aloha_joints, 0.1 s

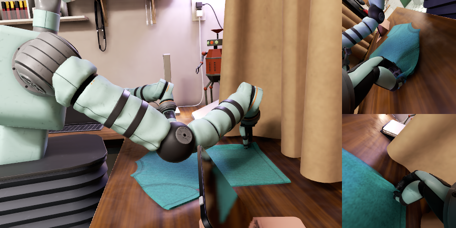R joints 59 21 -18 70 74 -87 0, 646 -96 760, -1 0 -100, 63 78 -1, 4, tips 14 36 99, 17 49 102, 4 56 103. L joints 52 44 -45 111 100 -81 -7, 438 60 760, 0 0 -100, 2 100 0, 2, tips 14 -37 99, 18 -49 102, 4 -54 103. Torso joints 157. Base. Camera 146 -865 1074, 30 93 -21, 95 -32 -6
[0.912, 0.772, -0.783, 1.930, 1.737, -1.407, -0.128, 0.03, 0.014, -0.037, 0.099, 0.018, -0.049, 0.102, 0.004, -0.054, 0.103, 1.026, 0.375, -0.314, 1.230, 1.289, -1.510, 0.002, 0.05, 0.014, 0.036, 0.099, 0.017, 0.049, 0.102, 0.004, 0.056, 0.103, 0.157, 0.000, 0.000, 0.000]

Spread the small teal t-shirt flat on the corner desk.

[0.913, 0.768, -0.788, 1.929, 1.730, -1.407, -0.123, 0.00, 0.015, -0.046, 0.095, 0.017, -0.040, 0.099, 0.004, -0.048, 0.102, 1.021, 0.379, -0.313, 1.238, 1.293, -1.515, 0.004, 0.00, 0.016, 0.049, 0.094, 0.017, 0.039, 0.099, 0.004, 0.050, 0.102, 0.157, 0.000, 0.000, 0.000]
